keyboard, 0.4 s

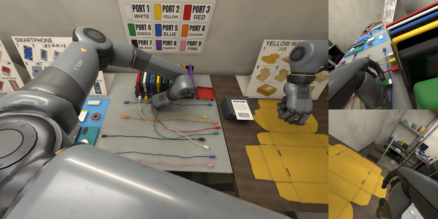R 464 415 235, 9 100 0, -11 1 -99, 13, tips 17 26 108, 26 67 109, 6 44 75, -13 40 67. L -33 569 393, -7 98 21, 98 2 22, 2, tips 17 -35 107, 25 -61 109, 6 -45 63, -14 -43 56. Base. Head 18 58. Camera 581, 0 84 54, 100 0 0

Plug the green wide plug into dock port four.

L> d1 r2 w18 e1 j1 x2
